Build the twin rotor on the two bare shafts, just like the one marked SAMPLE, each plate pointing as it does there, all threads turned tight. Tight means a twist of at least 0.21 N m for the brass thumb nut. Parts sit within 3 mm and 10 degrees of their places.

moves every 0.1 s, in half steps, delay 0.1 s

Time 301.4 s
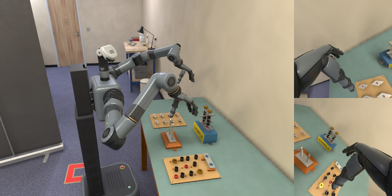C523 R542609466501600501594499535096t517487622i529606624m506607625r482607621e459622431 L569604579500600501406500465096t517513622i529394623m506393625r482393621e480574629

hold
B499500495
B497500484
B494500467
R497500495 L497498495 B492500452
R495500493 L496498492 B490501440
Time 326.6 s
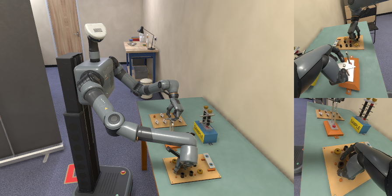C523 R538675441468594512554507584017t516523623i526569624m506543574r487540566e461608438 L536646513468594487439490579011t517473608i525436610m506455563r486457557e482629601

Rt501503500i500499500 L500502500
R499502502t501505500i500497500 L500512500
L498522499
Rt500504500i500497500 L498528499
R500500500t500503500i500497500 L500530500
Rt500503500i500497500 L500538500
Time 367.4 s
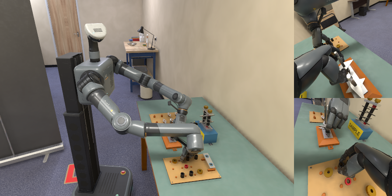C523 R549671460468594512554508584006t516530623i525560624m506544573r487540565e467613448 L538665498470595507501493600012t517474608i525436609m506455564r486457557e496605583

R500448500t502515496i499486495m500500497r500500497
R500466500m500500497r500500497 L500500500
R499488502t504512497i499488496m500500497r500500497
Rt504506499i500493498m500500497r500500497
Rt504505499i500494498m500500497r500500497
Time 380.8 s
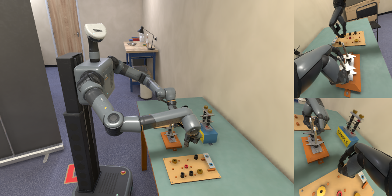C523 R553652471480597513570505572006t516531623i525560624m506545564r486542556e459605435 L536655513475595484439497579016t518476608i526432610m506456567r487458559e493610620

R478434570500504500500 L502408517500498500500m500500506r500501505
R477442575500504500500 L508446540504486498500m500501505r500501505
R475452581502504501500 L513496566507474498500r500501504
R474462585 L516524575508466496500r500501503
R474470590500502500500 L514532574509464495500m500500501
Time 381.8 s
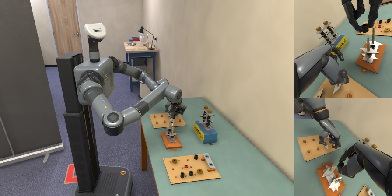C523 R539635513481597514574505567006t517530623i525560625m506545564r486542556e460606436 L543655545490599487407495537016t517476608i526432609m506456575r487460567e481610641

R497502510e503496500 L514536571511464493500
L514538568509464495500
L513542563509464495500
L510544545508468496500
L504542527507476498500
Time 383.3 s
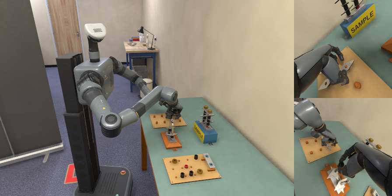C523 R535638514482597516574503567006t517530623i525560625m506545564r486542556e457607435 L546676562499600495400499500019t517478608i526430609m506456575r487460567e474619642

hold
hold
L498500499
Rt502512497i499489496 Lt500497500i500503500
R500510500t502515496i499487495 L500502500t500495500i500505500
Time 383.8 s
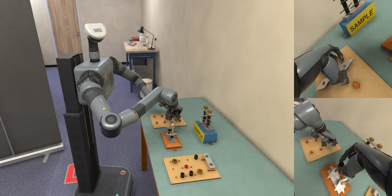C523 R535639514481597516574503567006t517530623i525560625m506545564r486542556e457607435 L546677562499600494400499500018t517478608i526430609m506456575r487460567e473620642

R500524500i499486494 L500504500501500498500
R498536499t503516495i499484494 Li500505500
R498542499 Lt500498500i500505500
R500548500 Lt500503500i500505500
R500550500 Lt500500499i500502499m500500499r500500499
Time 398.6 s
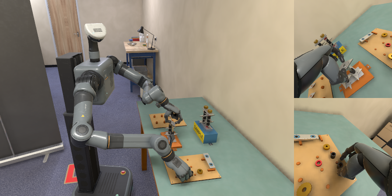C523 R542674430517594529573507433017t516523623i526570625m506544575r487540566e425615427 L538645500500600497400500498011t518473608i525436610m506455564r486457557e495611590

Rt500505500 L500532500
Rt500504500i500496500 L500530500
Rt500503500i500496500 L499536502
Rt500503500i500496500 L499542502
Rt500503500i500496500 L500536500e497506503
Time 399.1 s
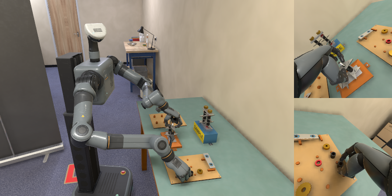C523 R542675430518594529574507433008t517529623i525564625m506544575r487540566e425615427 L538655500500600497400500498011t518473608i525436610m506455564r486457557e493615590

R500496500t500504500i500496500 L500524500
R499484502t500502499i500498499
R499468502t501508498i499492497m500500498r500500498e499480489 L500502500
R500454500t502513496i499487495m500500497r500500497
R502448501t502514496i499486495
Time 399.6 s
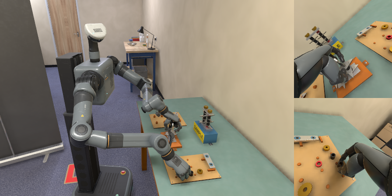C523 R542670430518594529573507432005t516531623i525561624m506544574r487540565e424612425 L538659500500600497400500498011t518473608i525436610m506455564r486457557e493615590

R502466501t502514495i499486495m500500497r500500497
Rt503514496m500500497r500500497
Rm500500497
Rm500500497r500500497
hold
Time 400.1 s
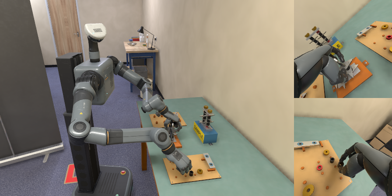C523 R542664430518594529574507433003t515532623i525561624m506544569r487540561e424610424 L538659500500600497400500498011t518473608i525436610m506455564r486457557e493615590

Rt504512497i499488496m500500497r500501497 Lt501495498i500506497
Rt504511497i499489496m500500497 L500498500t500499500i500501500
R500494513500496500500m500500497r500501498 Lt500501500i500499500
R498482540500488500500t504510497i499490496m500501498r500501499 Lt500502500i500498500
R498472566502480501500i499490497m500501498r500501499 L500484500t500503500i500497500
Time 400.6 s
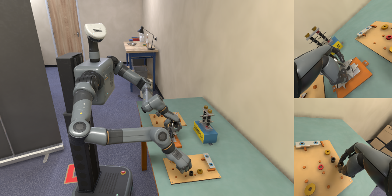C523 R542663434517594529576507436004t516532623i525561624m506544564r487541557e424609424 L538659500500600497400500498012t517474608i526436610m506455564r486457557e493615590

R500464585502474501500r500501499 L499456502t500503500i501495500m500501503r500501503
R502458595500472500500t503510497r500501499e512484495 L501430506t500501500i500496499m500500506r500501505
R499458598499472502500t502509498 L501412511i500498499m500500506r500501505
R499456598500470503500 L506420534498500499500i500500499m500500506r500501505
R499458598502470501500i499490497 L516452568494500501500m500501505r500501504e509494567
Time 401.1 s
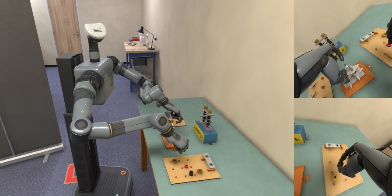C523 R541652459508594532590507457005t517532623i525561625m506545563r486543556e428606423 L538641503501600496400501498017t517476608i526431610m506455570r487458562e495610593

R501458599502470501500 L525482596493500502500m500501504r500501504e500506594
R501458602500470503500 L526496607492500504500m500500503r500501503e488512602
R501456599500472503500 L524504606490500502500e478512601
R498458597502472501500 L524510603490500502500m500500501
R499462590502474501500 L524514600492500504500
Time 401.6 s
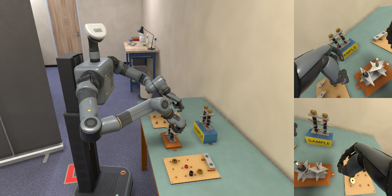C523 R540640486498594533598508484005t516532623i525561625m506545563r486543556e439607426 L545640530499599487400499498016t517476608i526431609m506456575r487460567e491613620

R500468572500478500500 L524520600492500504500
R500478550500484500500 L525526601490500502500
R501488524 L524530600490500502500e448496582
L522534596490500502500e449490574
L522540593490500502500
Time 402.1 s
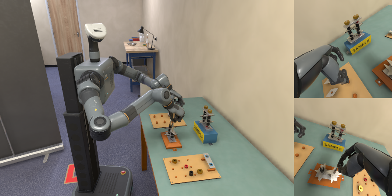C523 R539635498494595532600508496005t516532623i525561625m506545563r486543556e446607429 L551647558496598479400496499016t517476608i526431609m506456575r487460567e477613643

L522544593490498502500
L523548592490498502500
L521552590490500502500
L520556589490500502500
L517556577492500501500e471490525
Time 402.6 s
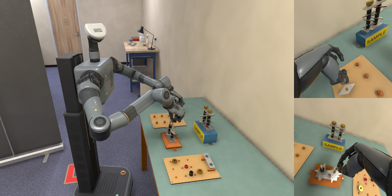C523 R539635498494595532600508495005t516532623i525561625m506545563r486543556e446607429 L556661583494595470400493499016t517476608i526431609m506456575r487460567e464612655

L512554551494500501500
L507544529496498502500
hold
L500504500
hold
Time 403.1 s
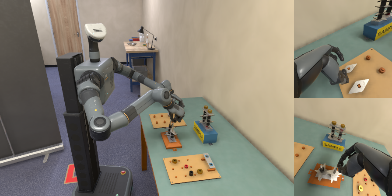C523 R539635498494595532600508495005t516532623i525561625m506545563r486543556e446607429 L558669590493594466400492499016t517476608i526431609m506456575r487460567e462612657

hold
R489506507503500497500 L499518494500502500500t500502500i500498500
R481514513502500494500 L496536489501504498500
R484518510 L495538488501504498500
R492518504 L497530487
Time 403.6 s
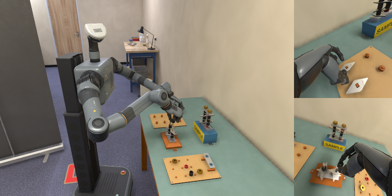C523 R537637499496594533600505495005t516532623i525561625m506545563r486543556e443609428 L557675588493594467400493501018t517478608i526430609m506456575r487460567e462615655

R499512502 L499516494
L501506498
L500500500
hold
hold
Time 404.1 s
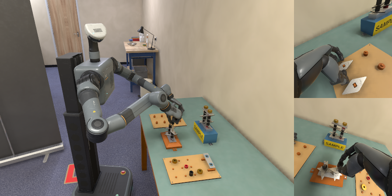C523 R537639500496594533600506495005t516532623i525561625m506545563r486543556e442609428 L557677587493594467400493501019t517478608i526430609m506456575r487460567e462616654

hold
R500510500t504513496i499487495 L500502500t500495500i500506500
R500522500t504514496i499486495
R498530499t504516495i499485494 L500502500497500500500
R498534499 Li500506500
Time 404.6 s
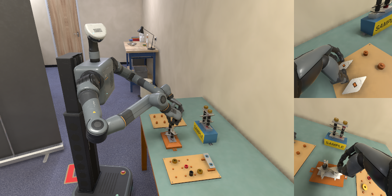C523 R536643499496594533600506495005t517532623i525561625m506545563r486543556e441611429 L557678587493594466400493501012t517474608i526435609m506456575r487460567e462616654

R500538500 L500500500t500503500i500503500
R500542500 Lt500500499i500503498m500500499r500500499
R498534499 Lt500498498i500503497m500500497r500500498
R497522500 Lt500496499i499505498r500500497
R497510500 Lt500496499m500500497r500500497
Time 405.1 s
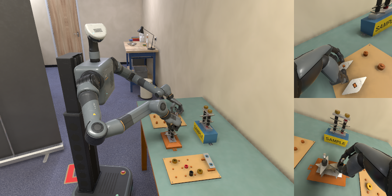C523 R537652500496594533600505495004t517532623i525561624m506545563r486543556e440614430 L557678587493594466400493501012t517474608i525436609m506456573r487460565e462616654

L500498500m500500497r500500497
L500494500i500506497m500500497r500500497
L500486500i500505497m500500497r500500497
L500474500m500500497r500500497
L498466499m500500497
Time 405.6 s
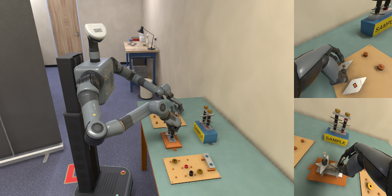C523 R537652500496594533600506495004t517533623i525561625m506545563r486543556e440615430 L557676587493594466400493501011t517474608i525437609m506456569r487460561e462616654

L498460499
L500460500m500500498r500499498
L500474500
hold
hold
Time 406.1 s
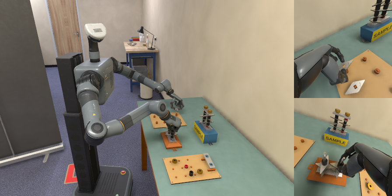C523 R537652500496594533600505495004t517533623i525561625m506545563r486543556e440615430 L557667587493594466400493501011t517474608i525437609m506456565r487459558e462612656

hold
R500498500t501507498i499492498 L497488482501510498500
Rt500501500i500499500 L492474460503522500500
Rt500499500i500501500 L490464443503530500500
R498494499t500498500i500501500 L487462434501534498500
R500470500t501498500i500502500e506482492 L486460432501536498500
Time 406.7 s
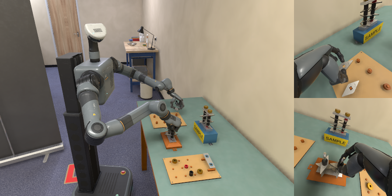C523 R537652500496594533600506495007t516531623i525563625m506545563r486543556e440614430 L556662578488594469402493518011t517474608i525437609m506456565r487459558e468610654

R501442498500498500500t500497500i500502500 L488458430500536500500
R504426485i500503499 L488460430502536501500t501496498i499506498m500499499r500499499
R511432468500496500500t500497500i500502500m500499503r500499503 L488462430503536500500i499505498
R519472443502484501500t500497500m500500506r500499505 L486464429501536498500i499506498m500499499r500499499
R525518419502472501500m500500506r500499505 L486466429501536498500t501497498i499505498
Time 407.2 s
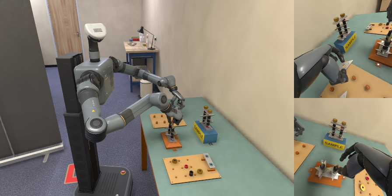C523 R538637495495594533600505499011t516528623i525567625m506544565r487542558e441605426 L552651559479595476414493550012t517474608i525437609m506455564r487458557e479606646

R527540411502468501500m500500506r500499506 L487468425501536498500e546482457
R527542411502468501500m500500505r500499505 L487472425500534500500e545484452
R526542412500468500500m500499505r500499504 L486476426502534501500t501496498
R527542414500468500500m500500503 L484480425503536500500t501497498
R527544414499468502500m500500502r500500502 L484482422501536498500
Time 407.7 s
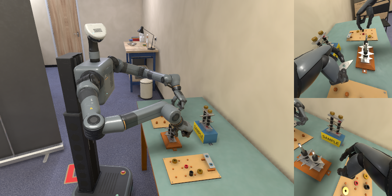C523 R546648471485594530596506529013t516526623i525567625m506544574r487540565e443604426 L548644538473595486435492576012t517474608i525436610m506455564r486457556e491603632

R526544412499468502500r500500501 L485484420501536498500r500500501
R525546414500468500500 L485488420501536498500
R522548420500470500500 L485492420501536498500
R516550443500474500500 L484494422501534498500t500495498i499507497
R510548466500480500500 L484496422501534498500i499508496r500500499
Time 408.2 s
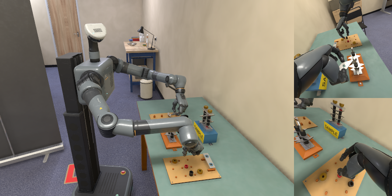C523 R553661448476594525583507555013t516526623i525567625m506544575r487540567e460605436 L544641517471596498465491593012t518474608i525436610m506455564r486457557e499600611

R503530484497488500500 L483498421500536500500t501493497m500500499
L484498422500534500500t501492496i499509495
L485498433501528498500t502491496i499510495
L487498450501522498500
L495500475500512497500
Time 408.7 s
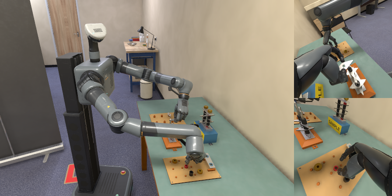C523 R554666445474594522579507561013t516526623i525567625m506544575r487540567e465605440 L540640497472596508495490599012t517474608i525437610m506455563r486458556e500595586

L499500494
Lt501493497i499509496
Lt501496498i499506497
Lt501497498i500505497
Lm500500501
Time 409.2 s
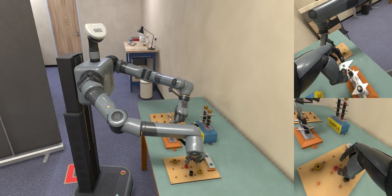C523 R554666445474594522579507561013t516526623i525567625m506544575r487540567e465605440 L540640495473596509498490600012t517474608i525437610m506455563r486458556e500595585

R497508500t500497500i500503500 L496504505
R496524505 L490510515496502499500r500500501
R495532506 L490514518493502499500
R495528506500502500500 L494514513496502499500
R493524505 L498514506
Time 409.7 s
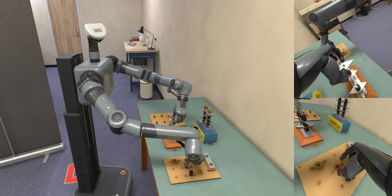C523 R553671446474594522579507561017t516523623i526569625m506544575r487540567e464608441 L539643498474596506499494600012t518474608i525436609m506455564r486458557e500598590

R493524505 L499514502
R495518503 L498510499
L500506500
R499500502
hold
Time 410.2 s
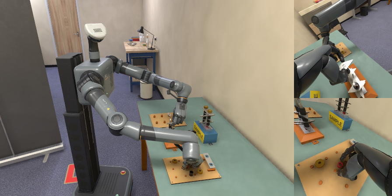C523 R552676447474594523579507560017t516523623i526569625m506544575r487540567e463609441 L538645498474596506500493600012t518474608i525436609m506455564r486457557e500599590

hold
Rt500505500i499494500 L500510500e502496501
R499502502 L499520502
Rt500505500i499494500 L500524500
Rt500504500i499494499 L498526499
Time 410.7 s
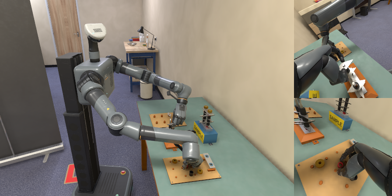C523 R552676447474594523579507560011t516527623i525565625m506544575r487540567e463609441 L538648498474596506500493600012t518474608i525436609m506455564r486457557e500600590

Rt500503500i499494499 L500524500
Rt500503500i499494500 L500520500
Rt501502499i500497499 L500512500
R500498500t501509498i499492497m500500498r500500498
R500486500t502515495i499487494m500500497r500500497
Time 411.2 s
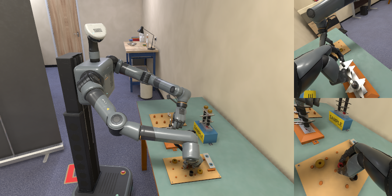C523 R552676447474594523579507560007t516529623i525560625m506544575r487540567e463609441 L538653498474596506500493600012t518474608i525436609m506455564r486457557e499602589

R500468500500498500500t502515496i499487495
R499454502t502511497i499491497m500500497r500500497
R500448500i500497499m500500497r500500497
R500466500t501504499i500496499m500500497r500500497
Rt499496503i500504503m500500504r500500504
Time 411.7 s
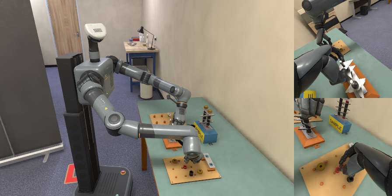C523 R552666447474594522579507561000t517539621i524551622m506544570r487540562e461607437 L538653498474596506500493600012t518474608i525436609m506455564r486457557e499602589

Rt499497503
Rt500499502i500502502m500500505r500500505
Rt500503501i500498501
Rt500505500i499496500
Rt500505500
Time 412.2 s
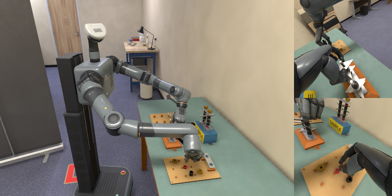C523 R552666447474594522579507561000t517538624i524554625m506544575r487540567e461607437 L538653498474596506500493600012t518474608i525436609m506455564r486457557e499602589

R500498497t500501500i500499500 Lt500498499i500503499
R500492490t500495500i500505501 L500498500t500499500i500501500
R500490484t500487500i501513500 Lt500501500i500499500
R500504487t500484500i501516500 Lt500502500i500498500
R501514493i501513499 L500488500t500503500i500497500
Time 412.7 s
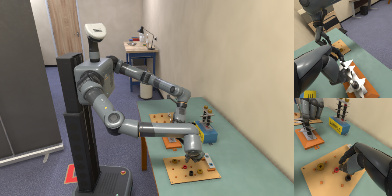C523 R552664445474594522579507561000t517535624i524557626m506544575r487540567e461606437 L538653498474596506500493600012t518474608i525436610m506455564r486457557e499602589

R500510497 L499462502t500502500i500496500m500501504r500501503
R500502500 L500438510500498500500m500500506r500501505
L502434535500492500500t500499499m500500506r500501505
L504448558499482502500m500500506r500501505
L507472573499472502500m500501505r500501505
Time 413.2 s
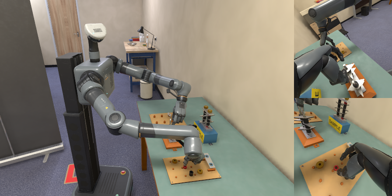C523 R552667444474594523579507561017t516523624i526569625m506544575r487540567e462606438 L539641503474596505495494600016t518476608i526432609m506455570r487459562e501599600

L505492579500466503500
L505502579499464504500e481512596
L505504579497464503500m500500501e475508593
L505508579499464502500
L505510579500464503500
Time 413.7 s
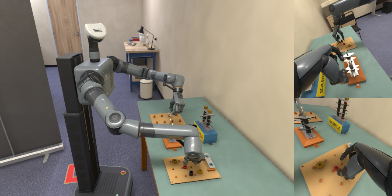C523 R552666444474594522579507561017t516523624i526569625m506544575r487540567e462606438 L540639524473596494463495593015t518475607i526432609m506456575r487460567e494602626

R500500500 L505514579500464503500
L506516578499462502500
L504520576499464502500
L504522576500464503500
L504524576500464503500
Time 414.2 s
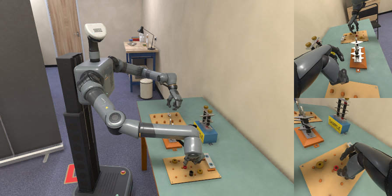C523 R552667444474594522579507561017t516523624i526569625m506544575r487540567e462606438 L541643545475595484433495574015t518475607i526432609m506456575r487460567e482604645

L504528573499464502500
L503532572499464502500
L503534572499462502500
L504536571499462502500
L504538568499464502500
